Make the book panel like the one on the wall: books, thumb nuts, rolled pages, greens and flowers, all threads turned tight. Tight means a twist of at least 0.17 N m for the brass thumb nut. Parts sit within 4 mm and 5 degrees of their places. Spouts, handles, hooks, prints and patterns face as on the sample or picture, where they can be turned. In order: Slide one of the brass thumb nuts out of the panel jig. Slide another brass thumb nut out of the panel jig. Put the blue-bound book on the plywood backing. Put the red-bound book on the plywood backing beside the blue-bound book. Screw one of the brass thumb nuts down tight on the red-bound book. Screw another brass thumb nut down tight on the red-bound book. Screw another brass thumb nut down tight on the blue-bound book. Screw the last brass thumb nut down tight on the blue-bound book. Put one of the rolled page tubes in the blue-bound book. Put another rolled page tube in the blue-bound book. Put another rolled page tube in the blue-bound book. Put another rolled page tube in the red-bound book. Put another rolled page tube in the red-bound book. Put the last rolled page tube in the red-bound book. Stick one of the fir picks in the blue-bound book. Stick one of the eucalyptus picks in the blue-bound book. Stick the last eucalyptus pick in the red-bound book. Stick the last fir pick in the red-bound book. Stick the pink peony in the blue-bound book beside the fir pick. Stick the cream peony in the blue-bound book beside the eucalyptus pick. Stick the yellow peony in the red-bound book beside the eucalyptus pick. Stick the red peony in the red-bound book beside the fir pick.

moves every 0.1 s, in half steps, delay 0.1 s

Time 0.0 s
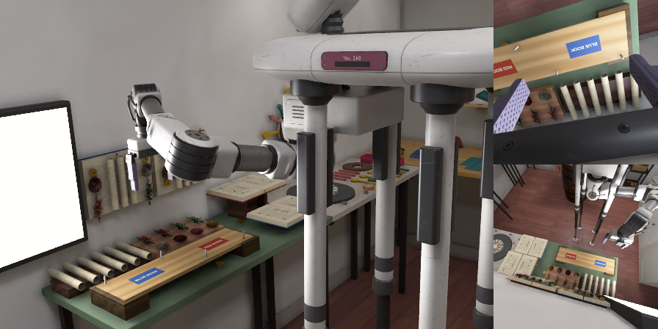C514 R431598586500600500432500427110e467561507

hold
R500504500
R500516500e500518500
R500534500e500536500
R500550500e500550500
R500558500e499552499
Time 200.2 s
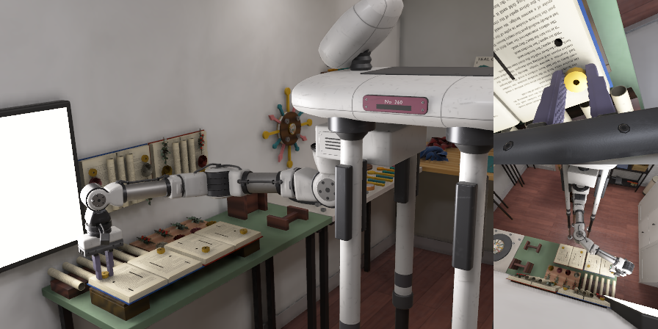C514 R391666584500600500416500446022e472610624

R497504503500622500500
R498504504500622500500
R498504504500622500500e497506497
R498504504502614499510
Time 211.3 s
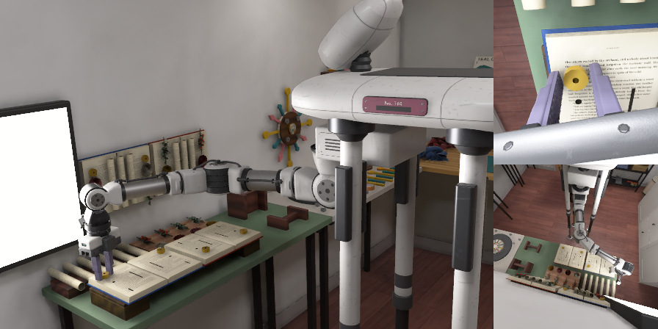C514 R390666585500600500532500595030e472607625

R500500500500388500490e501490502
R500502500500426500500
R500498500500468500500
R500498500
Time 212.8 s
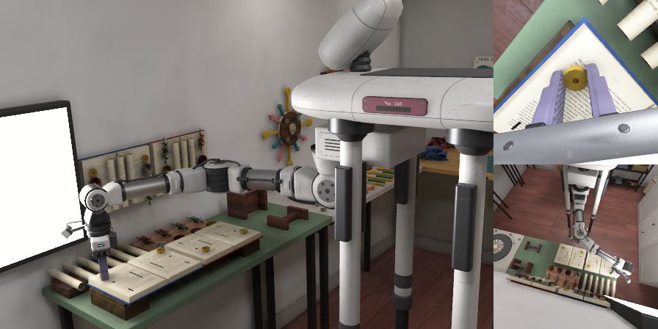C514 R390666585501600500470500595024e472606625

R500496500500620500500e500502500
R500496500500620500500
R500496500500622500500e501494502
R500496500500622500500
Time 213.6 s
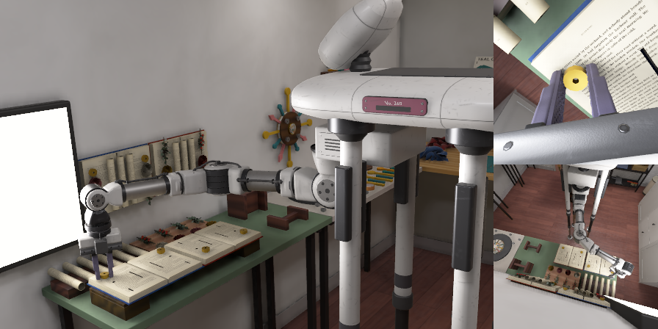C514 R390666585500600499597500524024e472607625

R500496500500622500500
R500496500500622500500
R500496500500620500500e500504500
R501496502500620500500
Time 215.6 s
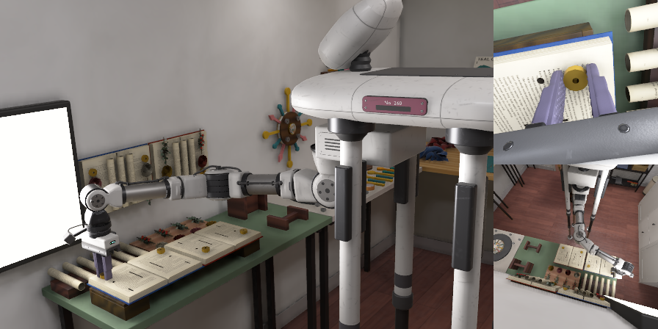C514 R390666585500600500426501567024e472611624

hold
hold
hold
R499502498
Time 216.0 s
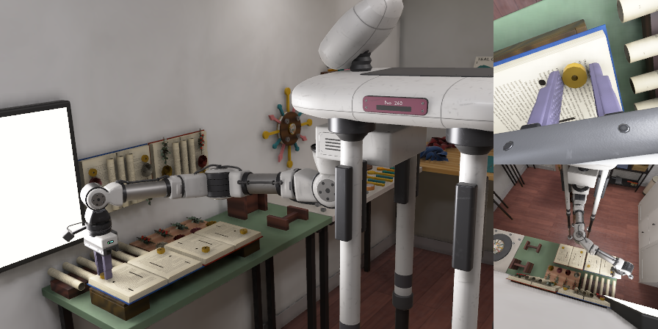C514 R391666585500600500431500572030e472611624

hold
hold
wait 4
R500502500
hold
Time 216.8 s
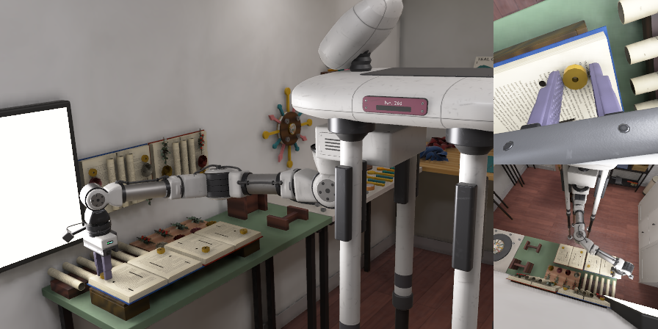C514 R390666585500600500430501572030e472611624

hold
hold
R500500500500454500500
R500500500500408500500
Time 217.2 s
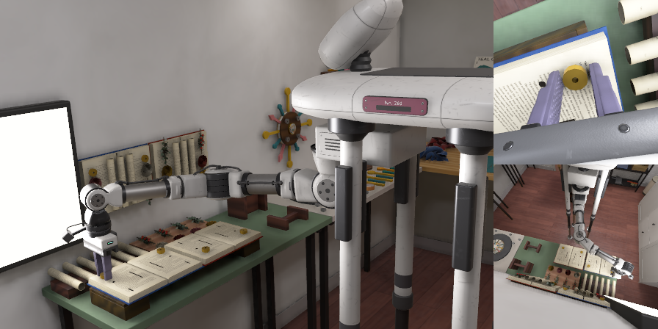C514 R390666585500600500429501571030e472611624

R500500500500380500500e503492503
R500500500500378500500
R500498500500378500500
R500500500500380500500e501494502
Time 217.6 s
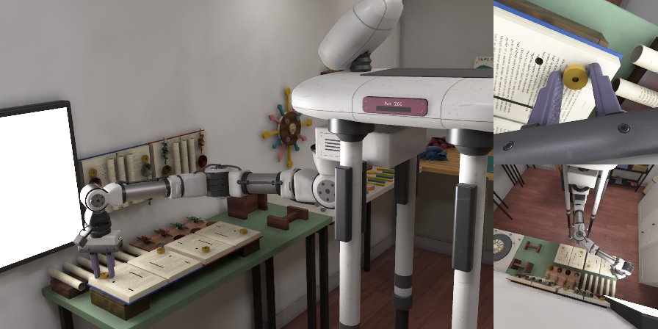C514 R390666585500600500401500488030e472610624

R500500500500380500500
R500500500500380500500
R500500500500378500500e503492503
R500500500500378500500
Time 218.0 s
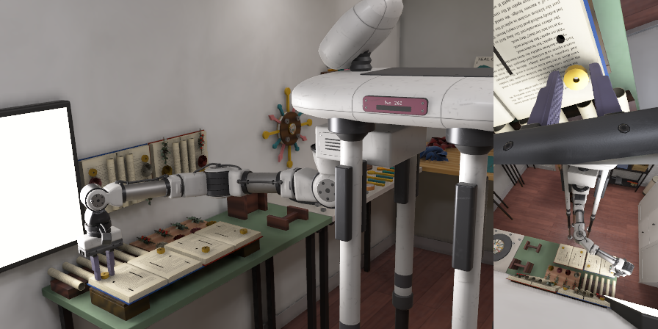C514 R391666585500600500442500419030e472609624

R500498500500380500500
R500500497500380500500e500496500
R500502500500380500500
R501500502500378500500
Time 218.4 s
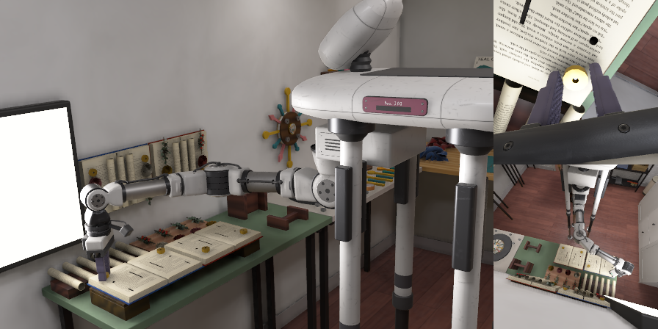C514 R391666585500600500511500401030e472608625

R500500500500378500500e501494502
R500500500500378500500
R500500500501380502500
R500500500500380500500e500496500
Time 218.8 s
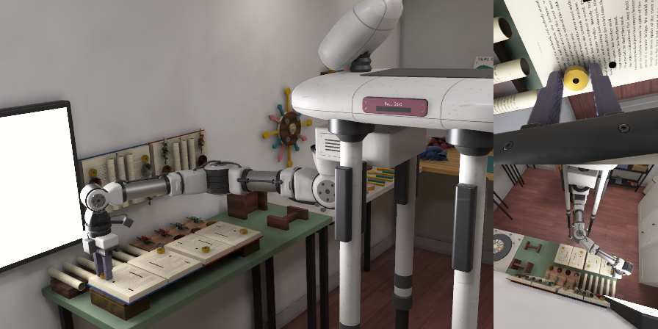C514 R391666585500600500581500441030e472607625

R500500500500380500500
R500498500500378500500
R500500500500378500500e500496500
R498500501501380502500
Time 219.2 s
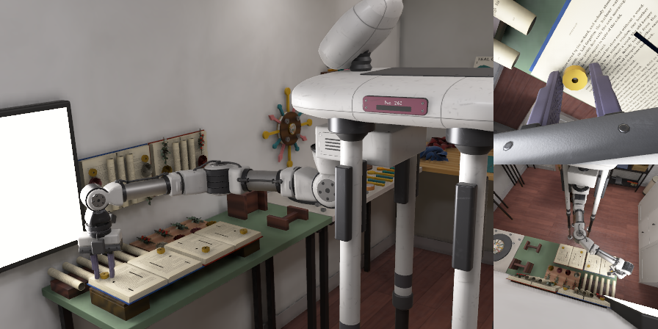C514 R391666585500600499598500520030e472607625

R500500500501380502500
R502500499500380500500e501498502
R500500500500378500500
R498498501500378500500
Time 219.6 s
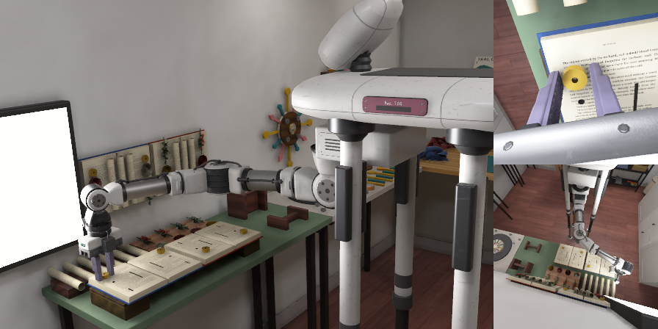C514 R391666585500600500551500586030e472607625

R500500500500378500500e500496500
R499500498500388500490
R500500500500426500500
R500502500500468500500
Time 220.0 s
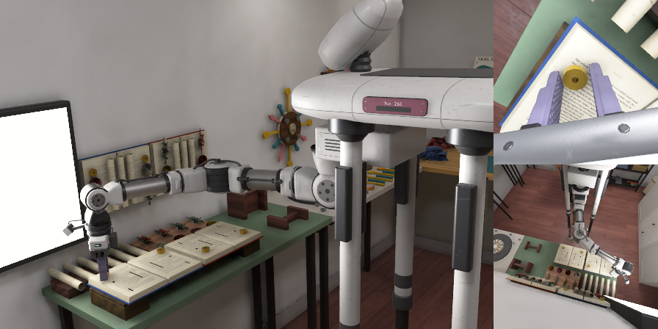C514 R390666585500600499475501597030e472606625

hold
R500500500
hold
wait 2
R500500500500546500500
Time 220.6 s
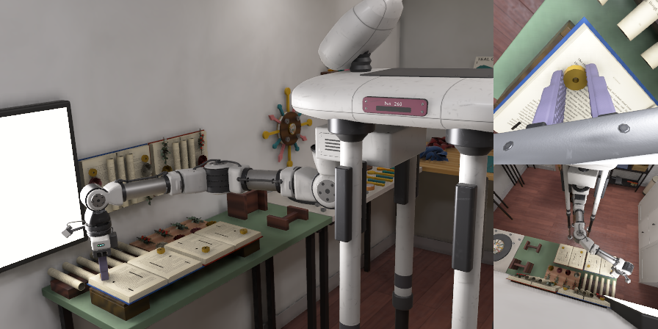C514 R390666585500600499469501595023e472606625

R500500500500592500500e500500500
R500500500500620500500
R500500500500622500500e501494502
R500500500500622500500
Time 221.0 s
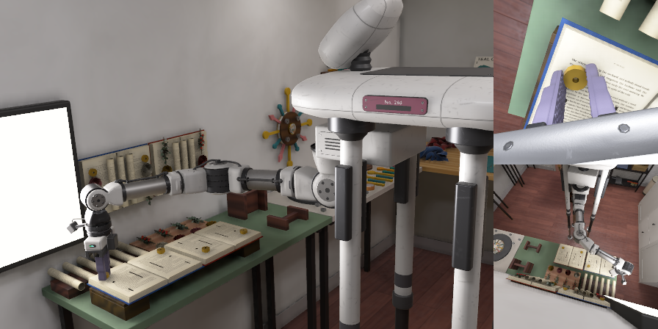C514 R391666585500600500528500596023e472607625

R500500500500620500500
R500500500500620500500e499504498
R500500500500620500500
R500500500500622500500e499498498
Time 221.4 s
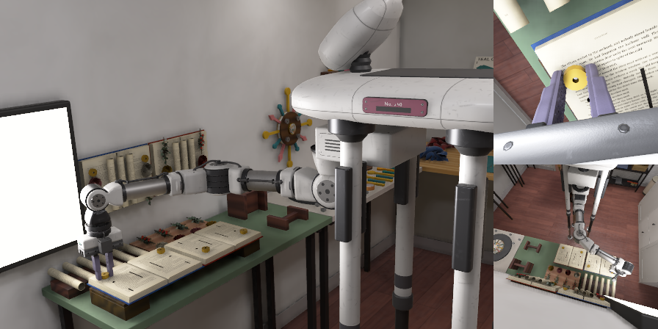C514 R390666585500600500585500553023e472607625

R500500500500622500500
R500500500500622500500
R500500500500620500500e504502502
R501500502498620501500
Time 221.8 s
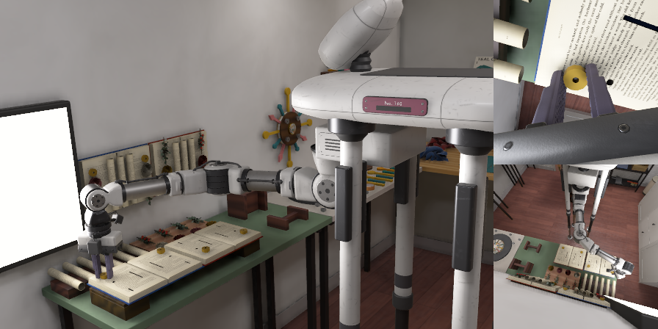C514 R390666585500600500596500473023e472608625

R501500502498620501500e500502503
R501500502499622498500
R500500500499622498500e497500497
R500500500500622500500
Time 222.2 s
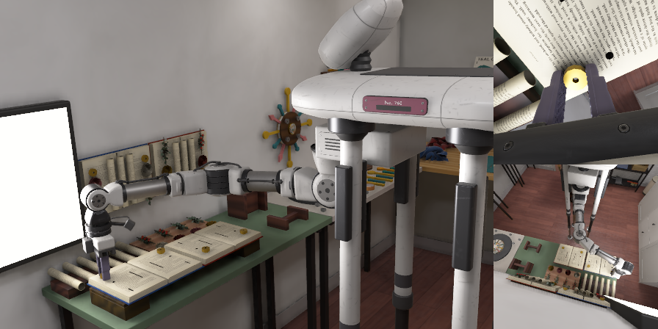C514 R390666585500600500545500411023e472608625

R500500500500620500500
R501500502500620500500e501502502
R501500502500622500500
R501500502500622500500
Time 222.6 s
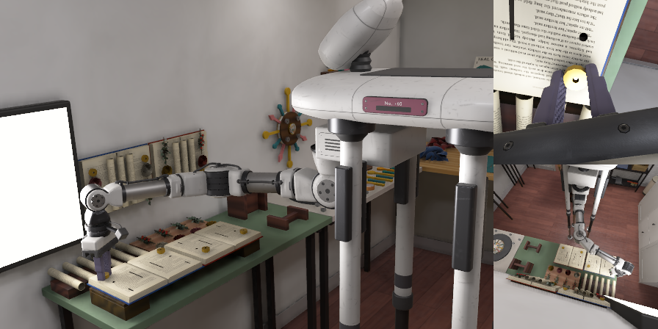C514 R390666585500600500464500407023e472609624

R500500500498622501500e503504503
R500500500498620501500
R500500500500620500500
R501500502499620498500e500502500
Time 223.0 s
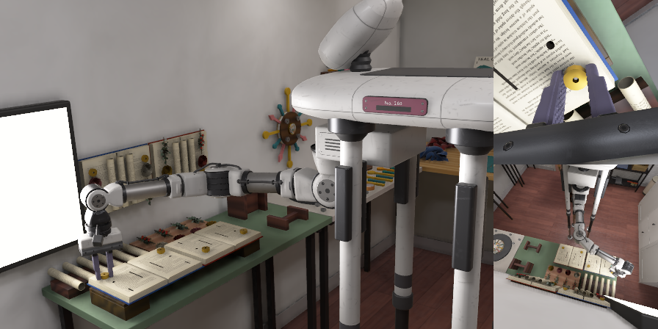C514 R390666585500600500403500474023e472610624

R501500502500622500500
R501500502500622500500
R500500500500614500510e499504498
R500500500500576500505
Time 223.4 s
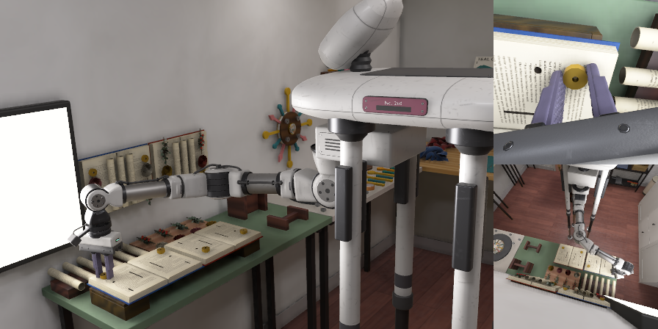C514 R391666585500600500410500544025e472611624

R500500500500534500500
hold
hold
hold
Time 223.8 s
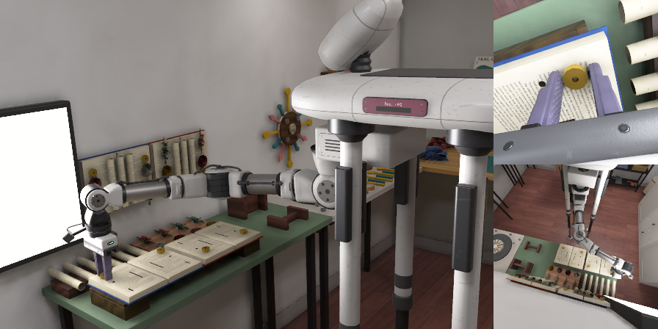C514 R391666585500600500430500572030e472611624

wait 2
R499500498500456500500
R499500498500414500500
R499500498500388500500e500492500
R500500500500386500500
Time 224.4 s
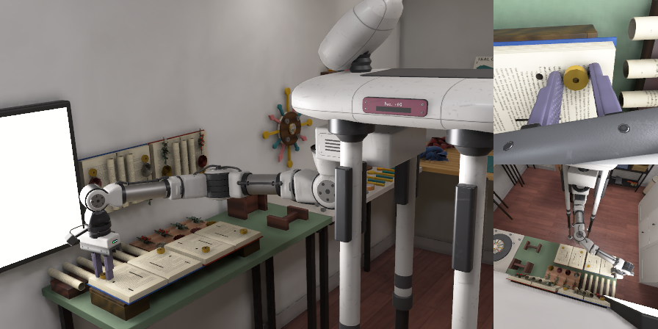C514 R390666584500600500409500542030e472611624

R500498500500386500500
R500500500500386500500e501494502
R500500500500386500500
R498500501500394500488
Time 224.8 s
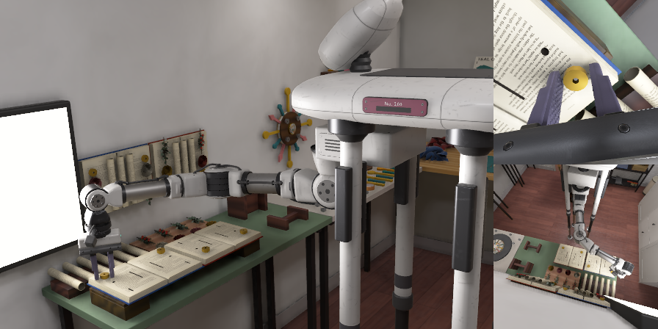C514 R390666584500600500406500465030e472610624

R500500500500430500500
R500500500
hold
hold
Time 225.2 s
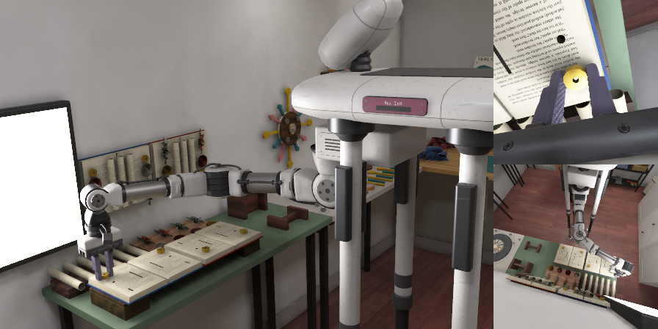C514 R390666585500600500428500431024e472610624

hold
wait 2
R500500500500548500500e501496502
R500500500500596500500
R500500500500624500500
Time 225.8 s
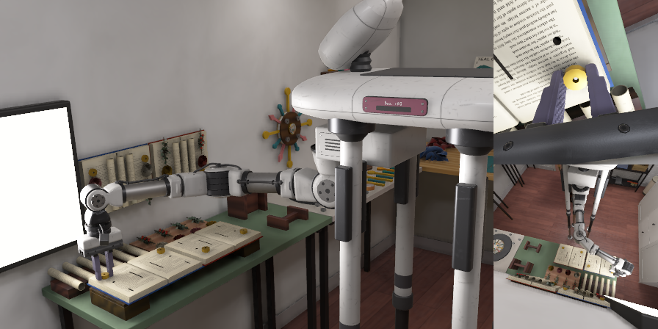C514 R390666585500600500416500446023e472609624

R500500500498628501500e497504500
R500500500498630501500
R498500501500622500500
R500500500500580500500
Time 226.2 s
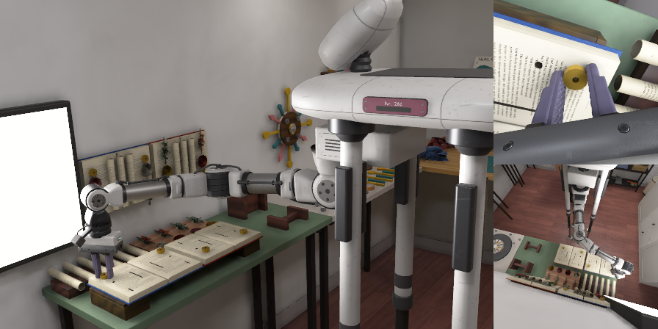C514 R390666585500600500404500529023e472610625

R500500500500536500500
hold
hold
R500500500500516500500e501494502
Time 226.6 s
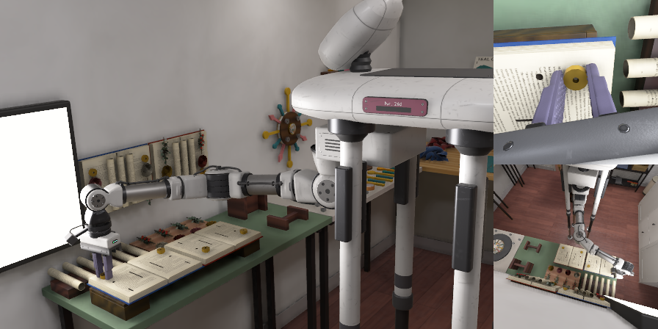C514 R390666584500600500414500551024e472611624

R500500500500530500500
R500500500500540500500
R500500500500538500510
R500500500500526500506
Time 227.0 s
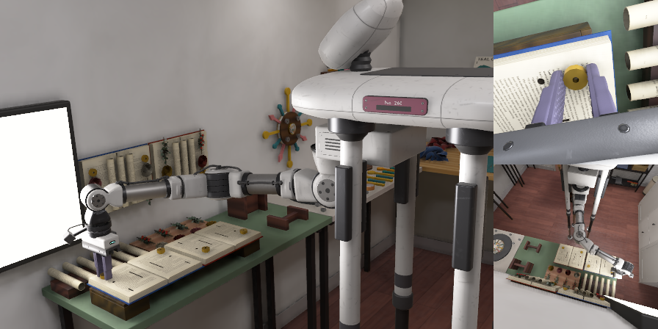C514 R390666585500600500427500568024e472611624

hold
hold
hold
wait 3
R500474500500498500500
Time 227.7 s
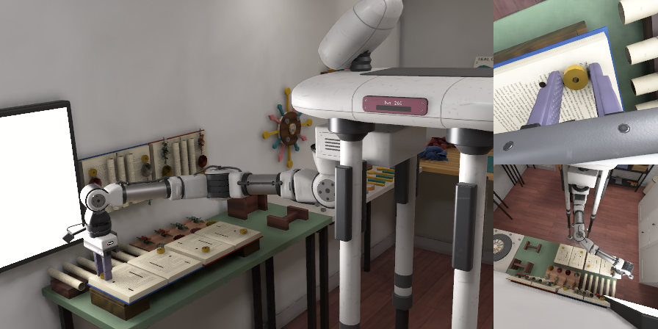C514 R390666585500600500431500572030e472611624

R498452501500490500500
R491450505503456503500e495466497
R484472509508420506500e499474498
R481488511511396507500e499482498
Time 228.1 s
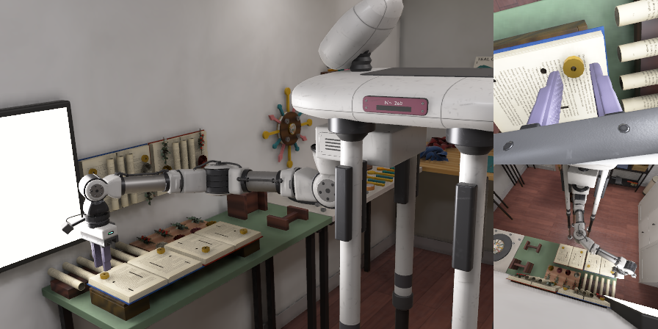C514 R389658586498600502414497550030e472606624

R481496511512390505500e500486500
R479498513515388503500e497484497
R479496513517390501500e497488497
R481496511518390500500e496490495
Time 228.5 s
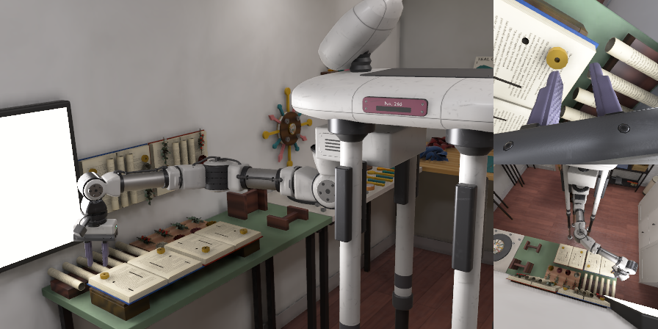C514 R385658588492599507401493485030e471604624

R481500511518390500500e500490500
R478498511521390497500e500490497
R479498513523390496500e496488495
R479496510525390495500e500484497
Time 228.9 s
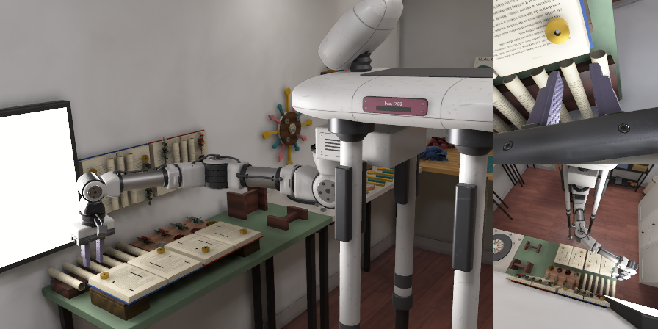C514 R381657590486598512438501421030e471602623

R481498511526390494500e497488497
R481498511529392491500e498488494
R481494511531392490500
R481498511532394488500
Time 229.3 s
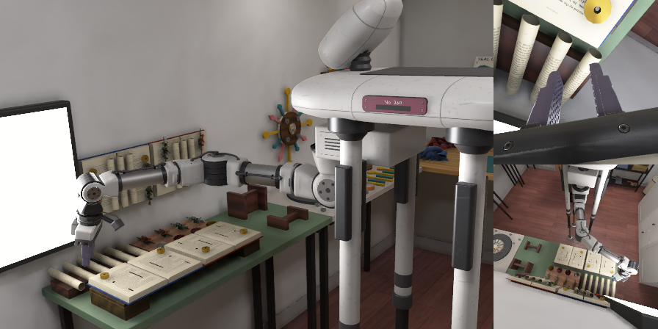C514 R377657592479596518518522404030e471599622

R479496513532394488500
R481498511535394486500e499486496
R481498511537396484500e502484496
R479496510538396483500e499482493
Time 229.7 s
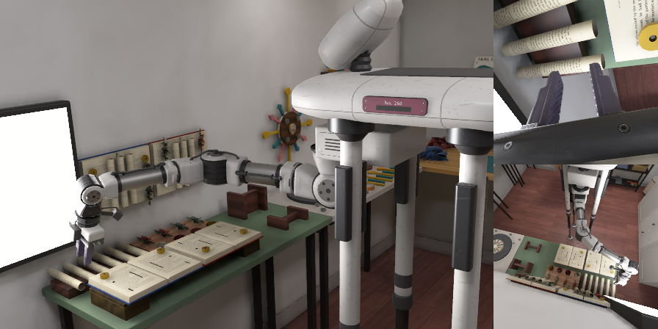C514 R373656595474594522573534440030e471598621

R479496513540398482500
R479496513543398479500
R481496511543398479500
R479496510544400478500e499486493
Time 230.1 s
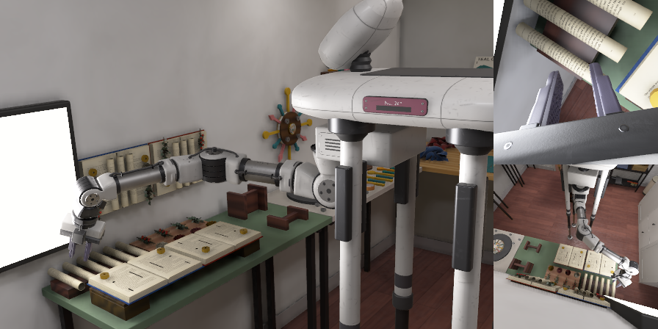C514 R369656597467590527594527521030e470595619

R481496511544404478500e500484494
R484496509538420480500
R488500508531440484500
R494500505518466490500
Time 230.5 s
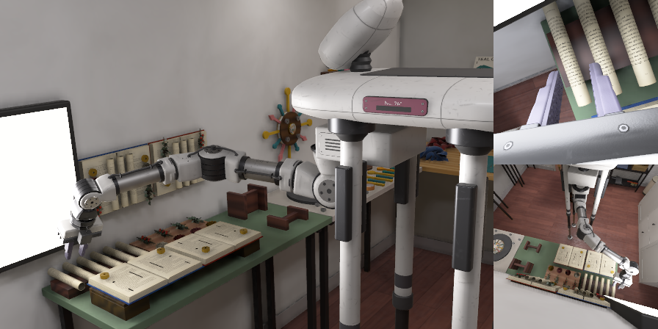C514 R366655599463588531572506570030e470593618

hold
R500498500500498500500
hold
hold
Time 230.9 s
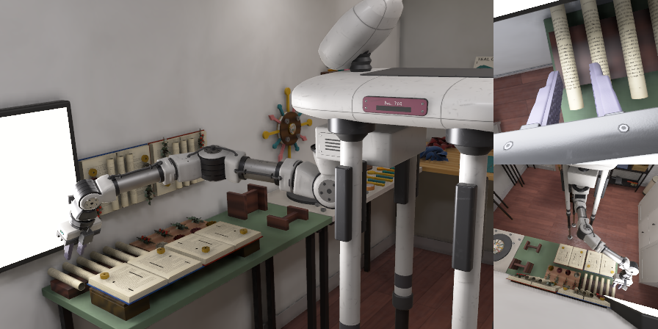C514 R365655599462587532564500577030e470593618

R487518503
R474536506
R459558511
R454562513
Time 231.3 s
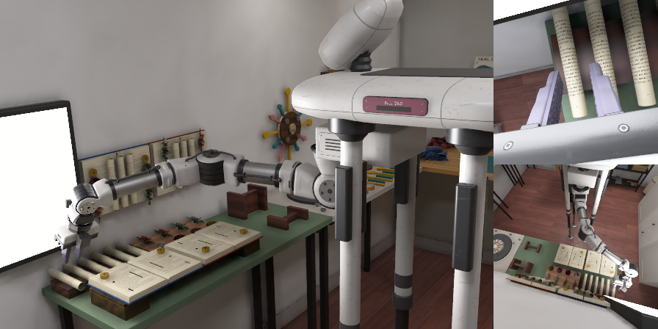C514 R360661600462587532564500577030e467598613

R464560510
R478552505
R491544502
R497536500500500503497
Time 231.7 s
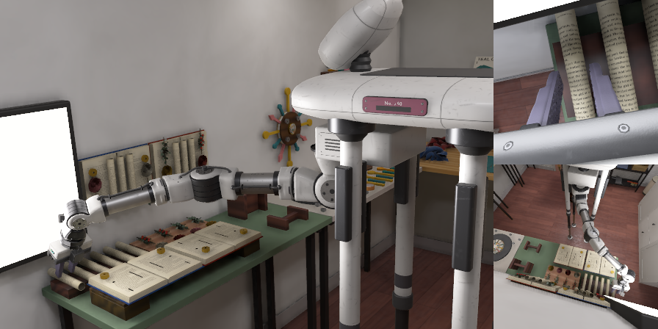C514 R355670602462587532564500577030e465605606

R500522500
hold
hold
R500500500500500500497
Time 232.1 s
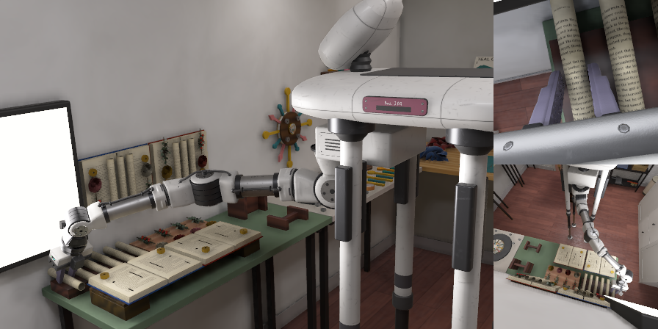C514 R355674602461586532564501577027e465608606

hold
R500500500500500500497
hold
R500500500500500500497
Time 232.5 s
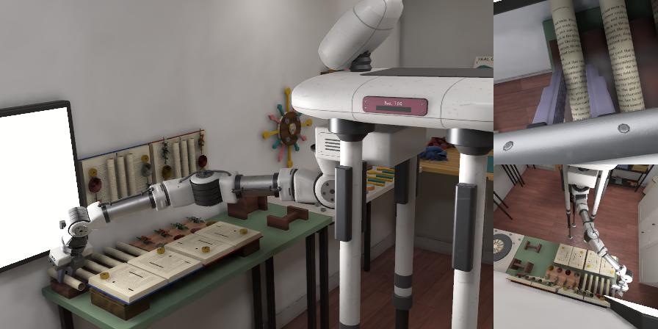C514 R355674602461586532564501577022e465608606

hold
R500498500
R500486500
R500470500e500478503
R502450499
R509440492497500497500
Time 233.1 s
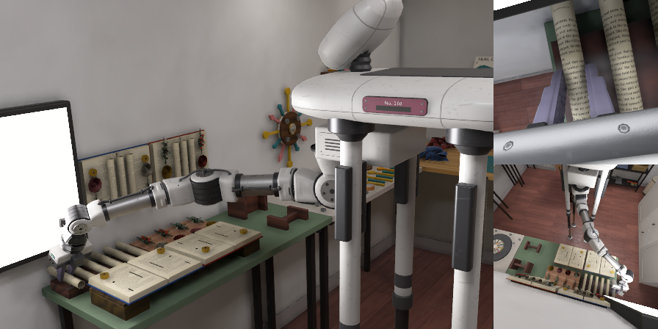C514 R355672602461586532564501577022e465606606

R535448470494500490500
R564456448487500485500e515456542
R584452447487500485500e524448559
R594446462491500489500e535444572
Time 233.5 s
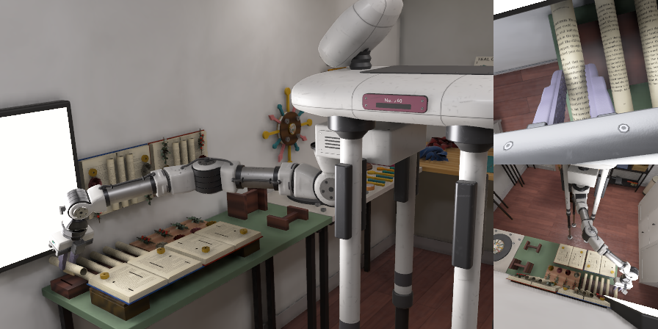C514 R361662596466590528564501577022e466599611

R608454484497500497500
R622474504504502502500
R631488515507502505500
R631498515506502508500e570458585
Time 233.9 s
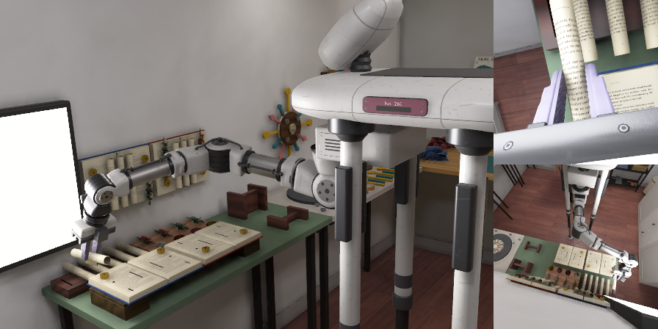C514 R382653592468591526565501576022e476588628

R631506515506500508500
R622514514506500508500
R598516511505500503500
R569516510504502502500
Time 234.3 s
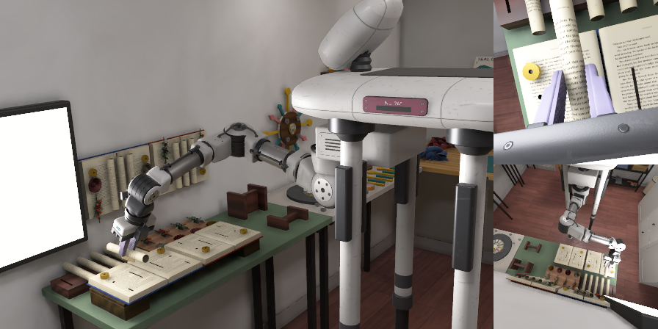C514 R408653595463588530565501576022e489582644

R535510504
R514506501
hold
hold
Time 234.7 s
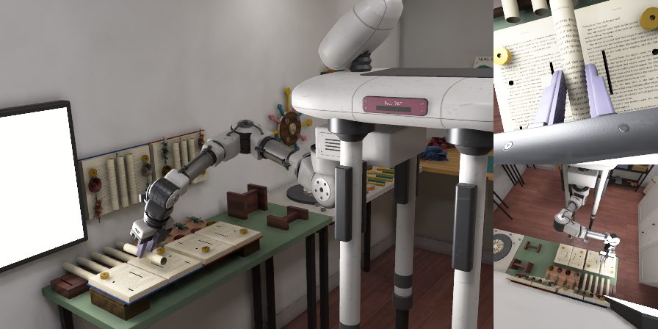C514 R417655596462587531565501576022e493581647

hold
R498516501
R498530501500498500500
R500534500e496512501
R502528499e496506498
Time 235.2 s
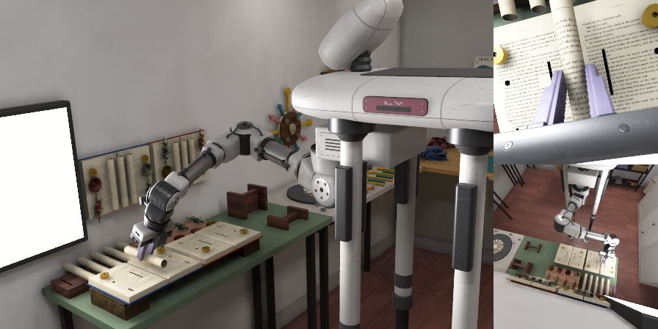C514 R417658596463587531565500576022e493583647

R500524500
R500522500
R500520500
R500520500
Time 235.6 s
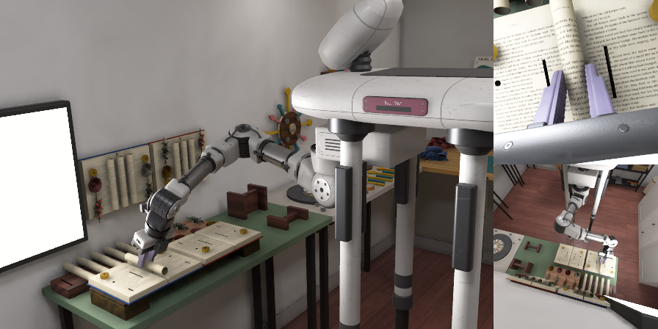C514 R417663596462587531565501576022e492584647

R500516500
hold
hold
R500510500500500500503
hold
